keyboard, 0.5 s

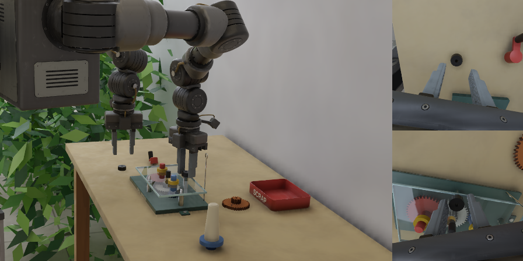R 0 562 1630, 0 100 0, 69 0 -72, 33. L -197 563 1802, 0 100 0, 97 0 24, 40. Base. Camera 627, 1 26 97, 100 -5 0

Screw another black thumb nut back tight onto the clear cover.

R> q64
